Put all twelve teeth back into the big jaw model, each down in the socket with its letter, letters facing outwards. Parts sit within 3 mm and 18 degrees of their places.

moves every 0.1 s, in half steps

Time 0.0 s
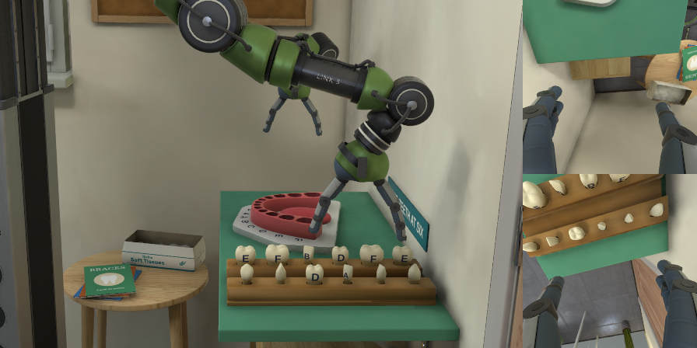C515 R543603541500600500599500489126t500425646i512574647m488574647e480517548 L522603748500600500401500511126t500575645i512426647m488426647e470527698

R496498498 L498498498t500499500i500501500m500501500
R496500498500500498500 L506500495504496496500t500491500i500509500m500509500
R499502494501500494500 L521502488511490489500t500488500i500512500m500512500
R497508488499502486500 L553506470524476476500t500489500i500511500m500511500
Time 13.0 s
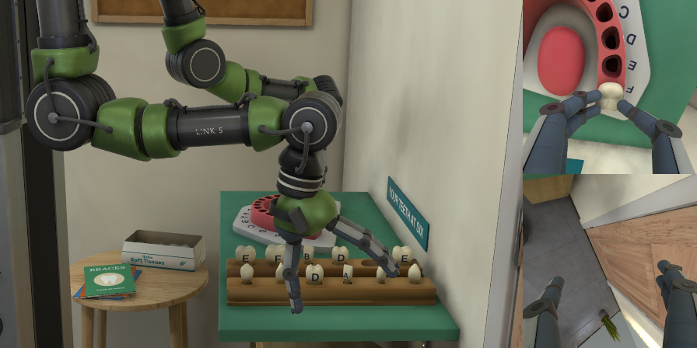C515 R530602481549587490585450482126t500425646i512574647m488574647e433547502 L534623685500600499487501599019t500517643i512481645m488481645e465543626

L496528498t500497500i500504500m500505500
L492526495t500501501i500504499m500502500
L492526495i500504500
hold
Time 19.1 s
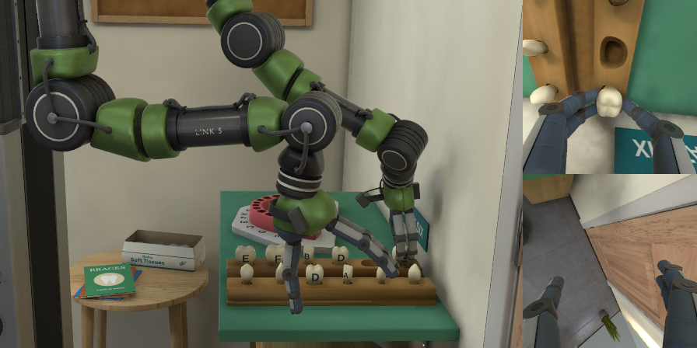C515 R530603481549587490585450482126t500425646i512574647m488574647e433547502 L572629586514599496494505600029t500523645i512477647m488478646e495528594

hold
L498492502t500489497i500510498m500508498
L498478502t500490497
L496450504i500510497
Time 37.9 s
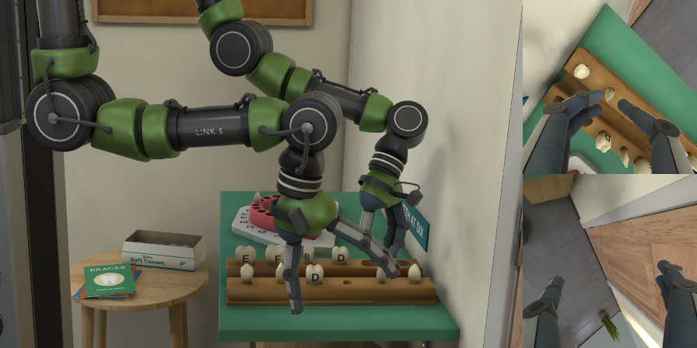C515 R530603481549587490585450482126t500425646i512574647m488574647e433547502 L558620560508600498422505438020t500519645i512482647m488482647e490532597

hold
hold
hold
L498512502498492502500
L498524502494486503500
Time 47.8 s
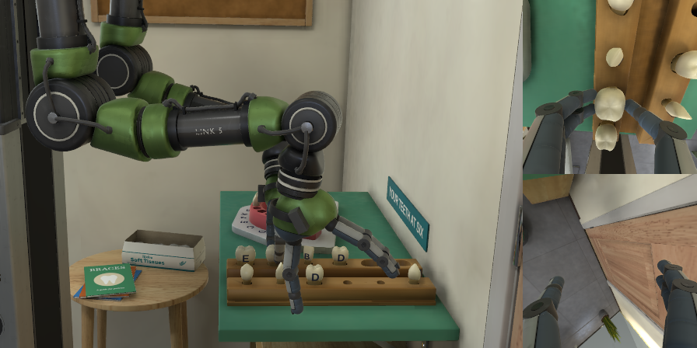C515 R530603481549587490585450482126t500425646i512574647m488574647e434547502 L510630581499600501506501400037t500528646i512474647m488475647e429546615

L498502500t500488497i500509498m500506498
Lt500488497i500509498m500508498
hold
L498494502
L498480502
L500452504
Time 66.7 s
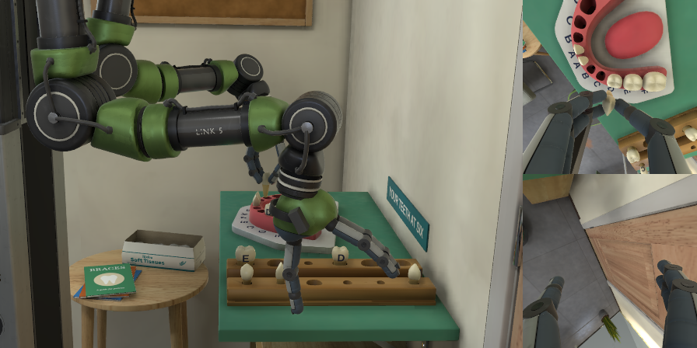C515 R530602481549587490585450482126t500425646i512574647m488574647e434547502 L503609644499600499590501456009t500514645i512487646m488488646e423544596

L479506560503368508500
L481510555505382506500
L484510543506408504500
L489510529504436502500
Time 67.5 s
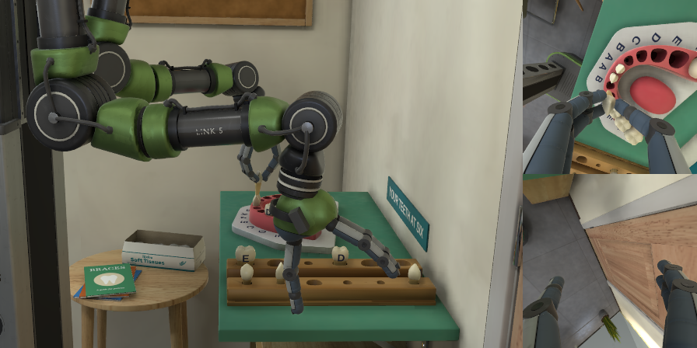C515 R530603481549587490585450482126t500425646i512574647m488574647e434547502 L500612655495600498592505539009t500514645i512487646m488488646e421543595

hold
hold
hold
L498510500502498496500
L496524500505494492500
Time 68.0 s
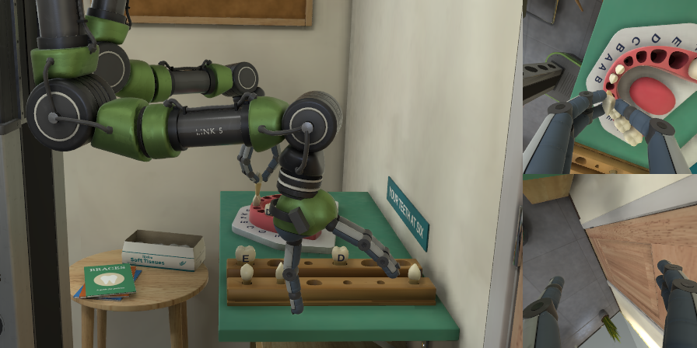C515 R530603481549587490585450482126t500425646i512574647m488574647e434547502 L500612655496600499592504539009t500514645i512487646m488488646e421543594

L494542497505494490500
L494552497505494490500
L494558499
L496556500
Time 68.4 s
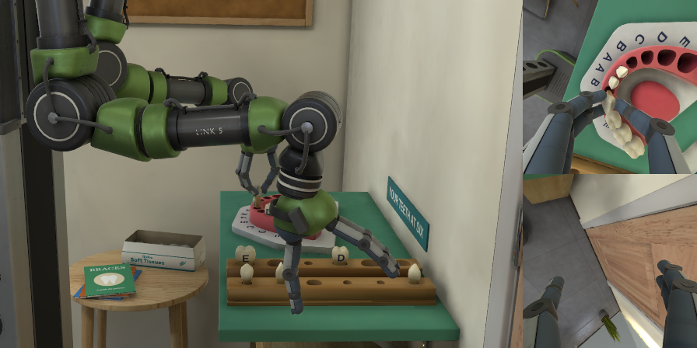C515 R530603481549587490585450482126t500425646i512574647m488574647e434547502 L499621655500600501591500542009t500514645i512487646m488488646e419542593

L498550502
L498540500
L498528500
L498516500
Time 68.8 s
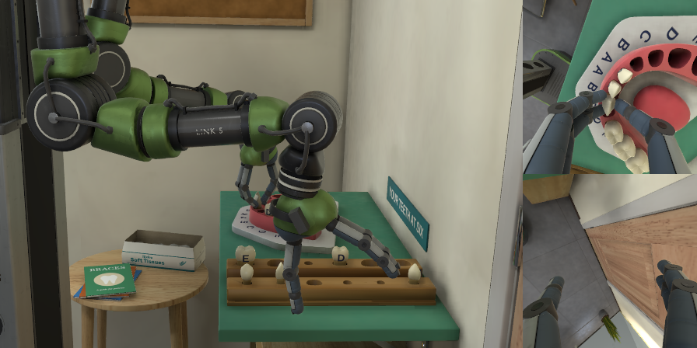C515 R530603481549587490585450482126t500425646i512574647m488574647e434547502 L499627655500600501591499542009t500514645i512487646m488488646e421543594

L498508500
hold
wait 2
Lt500497499i500503499m500503499
L498498500t500500501i500501500m500501500
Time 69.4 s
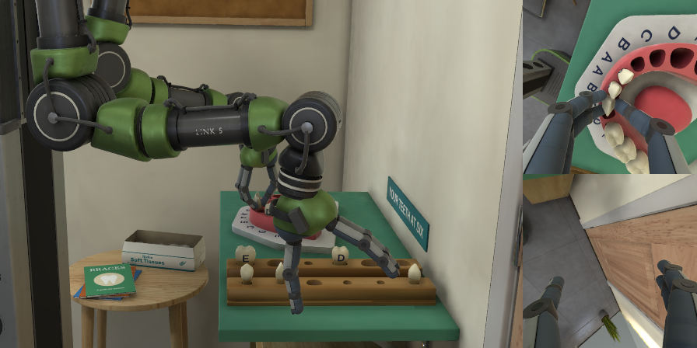C515 R530603481549587490585450482126t500425646i512574647m488574647e434547502 L499628655501600501591499542009t500514645i512487646m488488646e421543595

Lt500502500i500498500m500498500
L498494500t500503500i500497500m500497500
L498488502t500504499i500496500m500495500
L500476502i500496500
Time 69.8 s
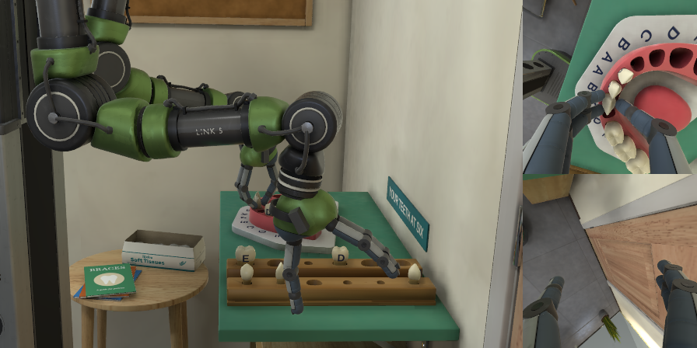C515 R530603481549587490585450482126t500425646i512574647m488574647e434547502 L499627655501600501591499542015t500517645i512485646m488485647e421543594

L510458505500502500500m500496500
L524444504500508500500t500504500i500496500m500495500
L542444479500530498500i500496500
L555454442500554498500
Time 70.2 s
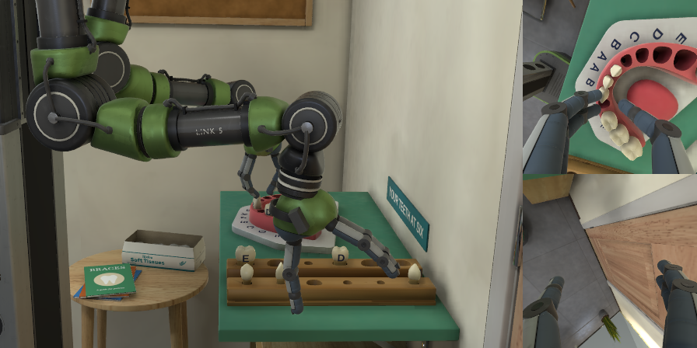C515 R530602481549587490585450482126t500425646i512574647m488574647e434547502 L503620655501600501593499538024t500521645i512480647m488480647e421543595

L564472391502582498500
L563486345502600498500
L547494305504612498500
L525498279504616498500
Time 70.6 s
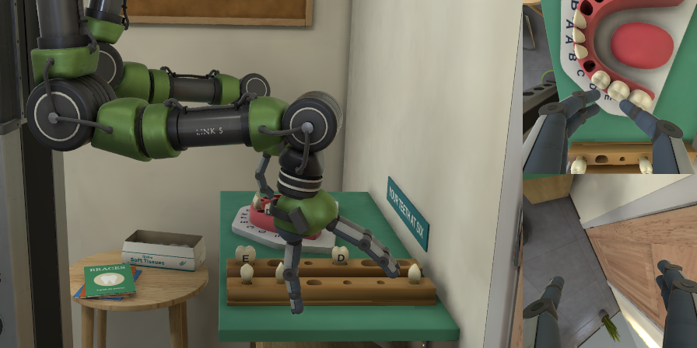C515 R530603481549587490585450482126t500425646i512574647m488574647e434547502 L513616634502600503599499490027t500522645i512479647m488479647e417543601

L500500265504618498500
L478500261502620498500
L457500270502620498500
L443500280504620500500
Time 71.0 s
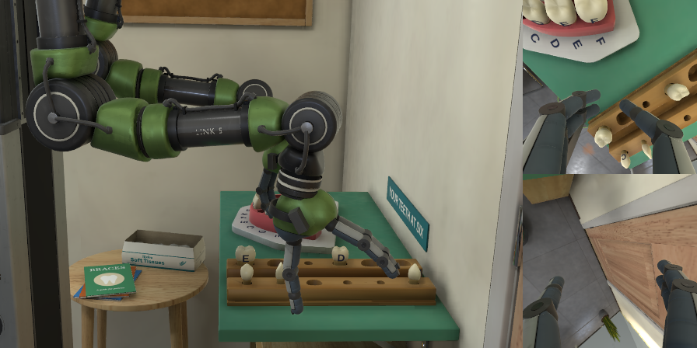C515 R530603481549587490585450482126t500425646i512574647m488574647e434547502 L512616597504600505573500431027t500522645i512478647m488479647e413543615

L431504299504618500500
L425508321506614503500
L428516351506604503500
L438520380504590502500
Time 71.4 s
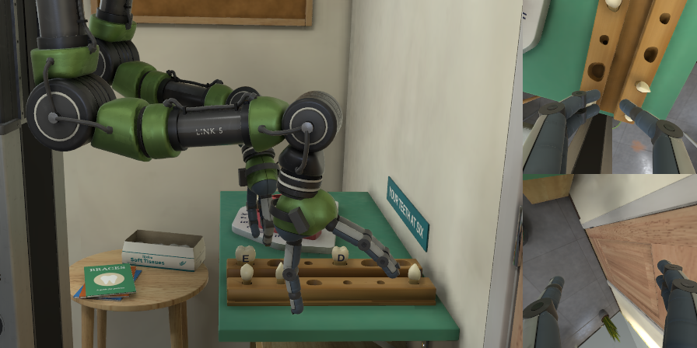C515 R530603481549587490585450482126t500425646i512574647m488574647e434547502 L502617568507600506518504402027t500522645i512478647m488479647e421544624

L453520418502566502500
L468518449500544502500
L482510474500524502500
L491506489
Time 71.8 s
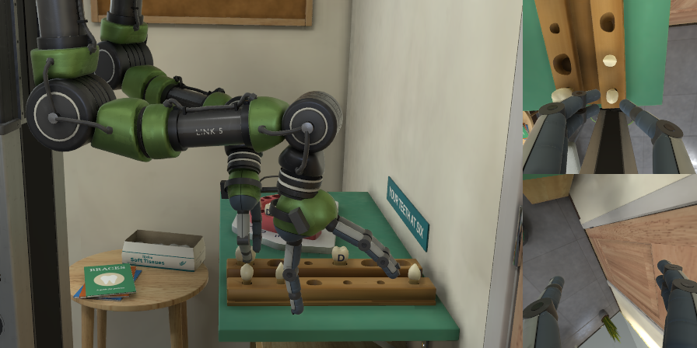C515 R530603481549587490585450482126t500425646i512574647m488574647e434547502 L496620557508600505488506401027t500522645i512478647m488479647e427545624

hold
hold
hold
L498510500
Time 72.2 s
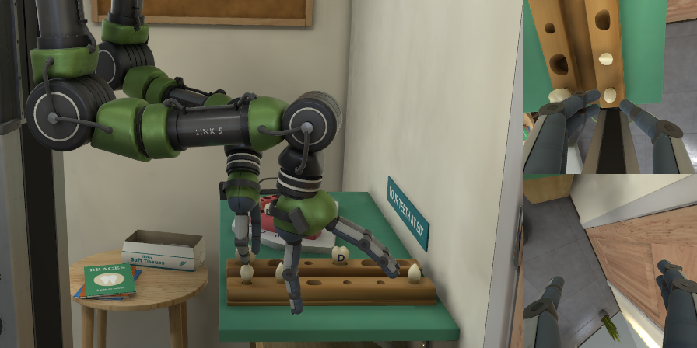C515 R530603481549587490585450482126t500425646i512574647m488574647e434547502 L496621556508600505486506401027t500522645i512478647m488479647e428545623

L496524502500498500500
L496540502
L496548502t500497500i500504500m500504500
L498542500t500496500i500505500m500505500
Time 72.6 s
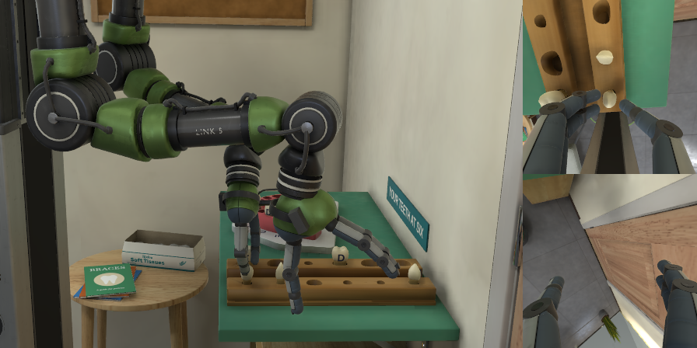C515 R530603481549587490585450482126t500425646i512574647m488574647e434547502 L495627556507600505487506401024t500521645i512480647m488480647e428546623

L498530500m500505500
L498518500t500496500i500505500m500505500
Lt500496500i500505500m500505500
Lt500496500i500505500m500505500
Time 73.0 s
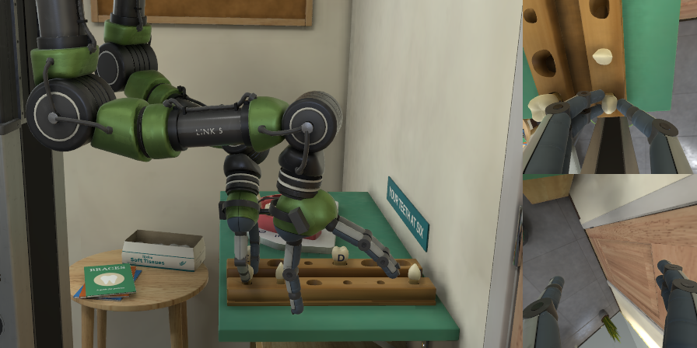C515 R530603481549587490585450482126t500425646i512574647m488574647e434547502 L495630556508600505487506401015t500517645i512485647m488485647e429546622

Lt500499500i500501500m500501500
Lt500497498i500503498m500503498
Lt500493497i500505497m500506497
Lt500492497i500506497
hold
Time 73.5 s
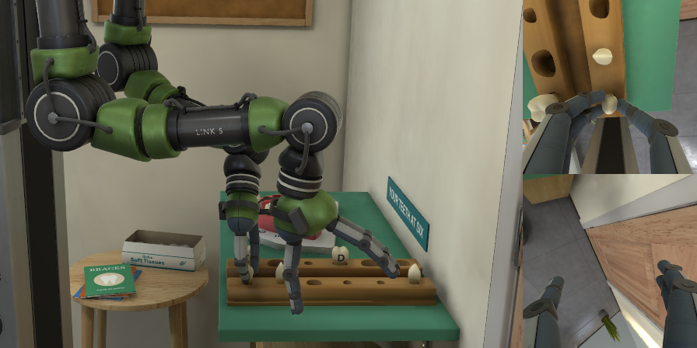C515 R530603481549587490585450482126t500425646i512574647m488574647e434547502 L495630556508600505487506401014t500517645i512486646m488486646e429546622

hold
L498486502i500505499
L498468502498500498500
L499432506496504496500
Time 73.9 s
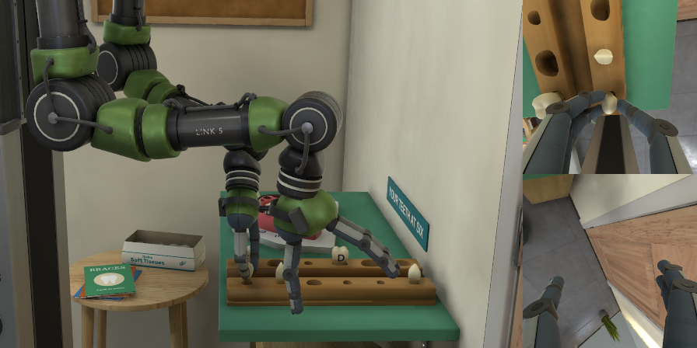C515 R530603481549587490585450482126t500425646i512574647m488574647e434547502 L495627556508600504487505401014t500517645i512486646m488486646e429546622

L499404514495514494500
L499394536495540492500
L501402560495570486500
L503432585500598480500
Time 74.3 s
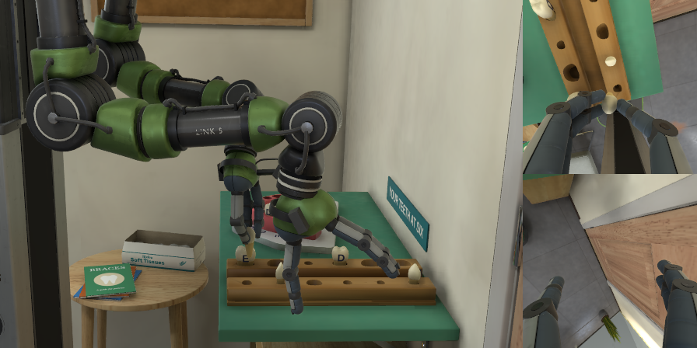C515 R530602481549587490585450482126t500425646i512574647m488574647e434547502 L496611562514599499464504407014t500517645i512486646m488486646e423544625

L504460599504616474500
L505480605513626471500
L503490607521628470500
L503494609531628471500
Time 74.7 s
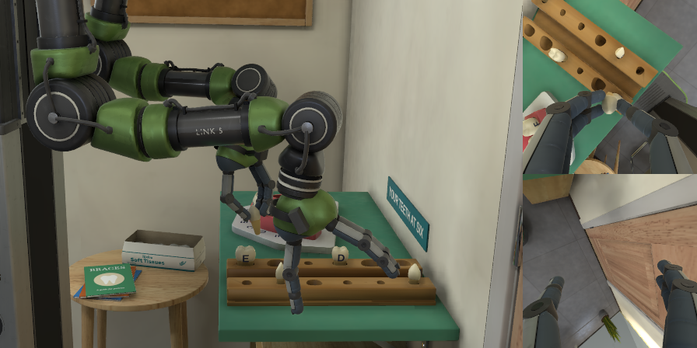C515 R530603481549587490585450482126t500425646i512574647m488574647e434547502 L498608579528596491416520450014t500517645i512486646m488486646e417543622

L503496609540628473500
L505498609550626478500
L507500609556626485500
L511500609559624495500
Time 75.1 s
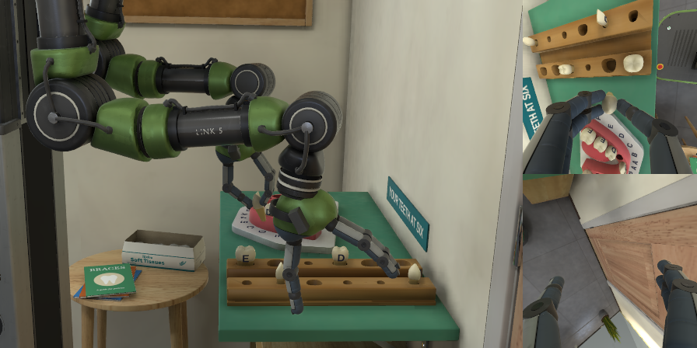C515 R530603481549587490585450482126t500425646i512574647m488574647e434547502 L499607596534594493409535521014t500517645i512486646m488486646e414542621

L515500610562624503500
L519500610561626511500
L523502612557626519500
L524502614550628526500
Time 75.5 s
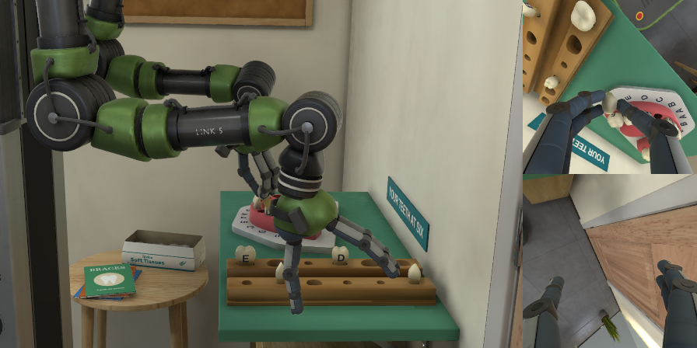C515 R530603481549587490585450482126t500425646i512574647m488574647e434547502 L502608613527596500445515582014t500517645i512486646m488486646e414543620

L524504618543630534500
L522502620535632537500
L518504622527632538500
L510506615517626536500
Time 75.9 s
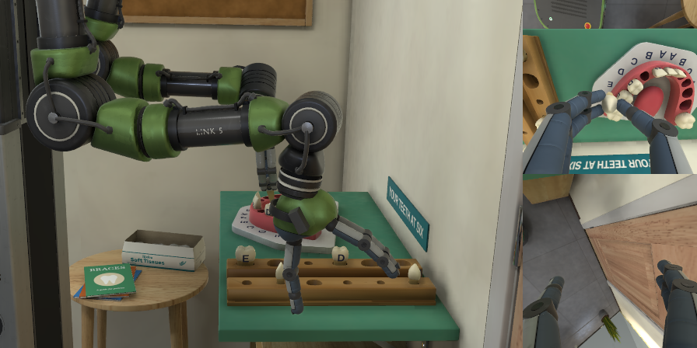C515 R530603481549587490585450482126t500425646i512574647m488574647e434547502 L506608631508600503513496599014t500516645i512486646m488486646e413543613

L503508607507618531500
L496510594502608526500
L489512583496600520500
L486512565497580514500
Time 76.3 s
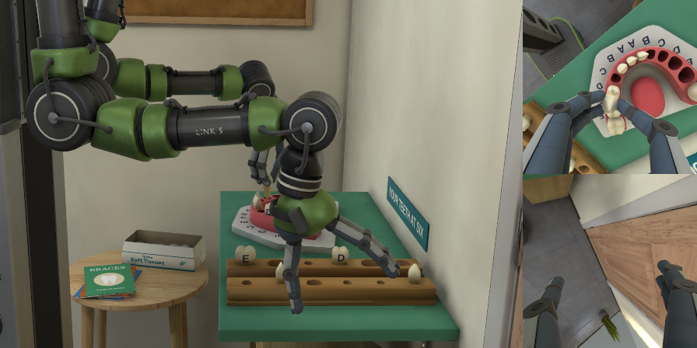C515 R530603481549587490585450482126t500425646i512574647m488574647e434547502 L504610645494600501566503575014t500516645i512486646m488486646e415543604

L484510543497558508500
L488506523500534504500
hold
hold
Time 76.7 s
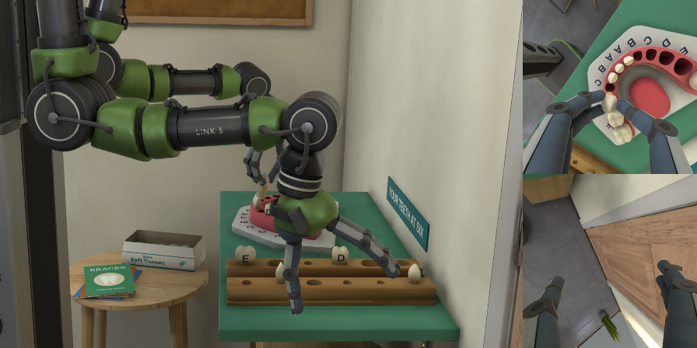C515 R530603481549587490585450482126t500425646i512574647m488574647e434547502 L503612650492600502579505560014t500516645i512486646m488486646e417543600

L496500502
hold
hold
L496510500504502496500
L494524499506502495500
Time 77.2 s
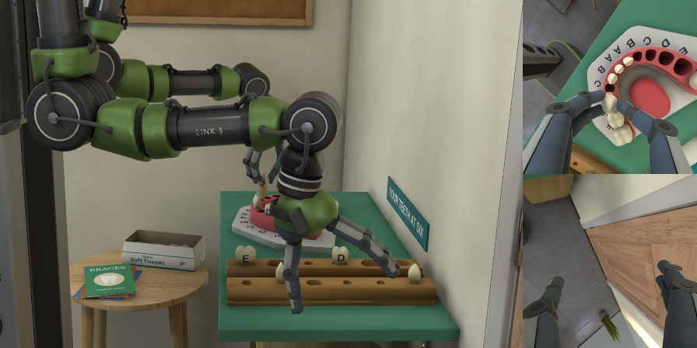C515 R530603481549587490585450482126t500425646i512574647m488574647e434547502 L503612650492600503580504560014t500516645i512486646m488486646e417543600

L492540497508502495500
L494552497506502495500
L496558500
L498558500
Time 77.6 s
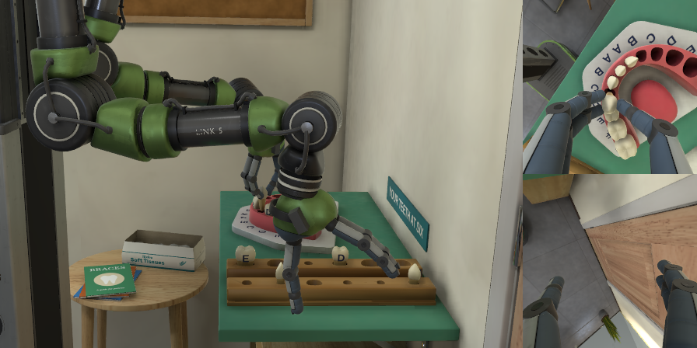C515 R530602481549587490585450482126t500425646i512574647m488574647e434547502 L502621650495600506581500559014t500516645i512486646m488486646e415542600

L498550500
L498540500
L498528500
L498516500
